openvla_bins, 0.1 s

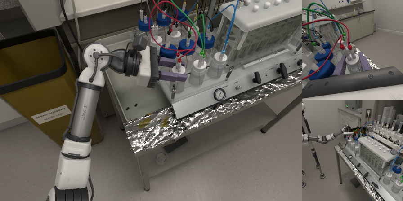R 83 -81 511, 97 11 22, 3 82 -57, 37. Camera 1283, -1 -56 -83

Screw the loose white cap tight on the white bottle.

128 130 122 128 128 128 64
